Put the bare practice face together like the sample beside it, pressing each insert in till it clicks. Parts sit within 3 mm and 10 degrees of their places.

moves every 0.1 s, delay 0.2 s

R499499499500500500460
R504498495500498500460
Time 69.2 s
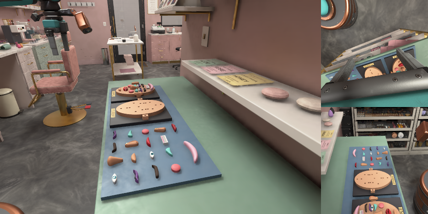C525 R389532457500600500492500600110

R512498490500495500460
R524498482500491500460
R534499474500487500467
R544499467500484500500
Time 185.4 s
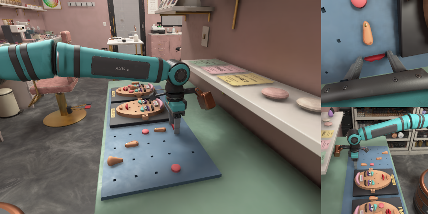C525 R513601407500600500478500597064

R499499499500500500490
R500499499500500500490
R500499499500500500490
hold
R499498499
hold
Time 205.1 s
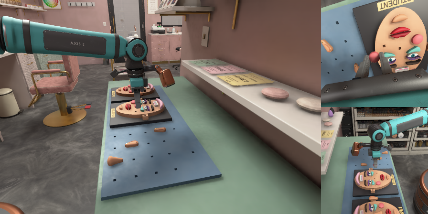C525 R474583425500600500478500597026

R495502506
hold
hold
hold
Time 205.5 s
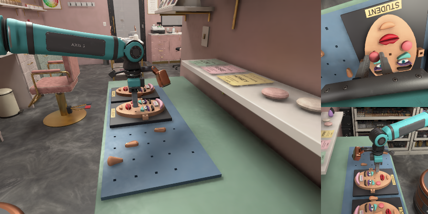C525 R471585431500600500478500597026

hold
hold
R499499498
hold
R499498498
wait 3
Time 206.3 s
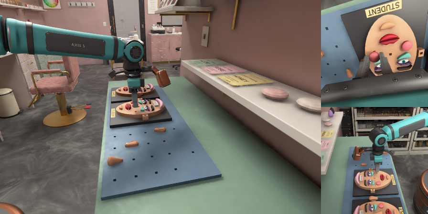C525 R471585431500600500478500597026

R499507499
R499515499
R499518499
R500514499
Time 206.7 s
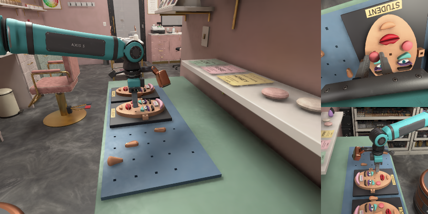C525 R470587431500600500478500597026

hold
R499502498
hold
hold
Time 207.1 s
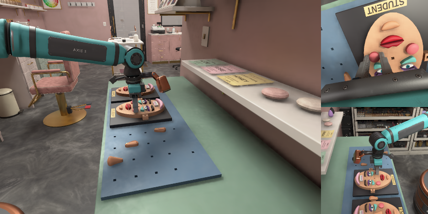C525 R471591431500600500478500597026

R499506499
R500513499
R500513499
R499511499
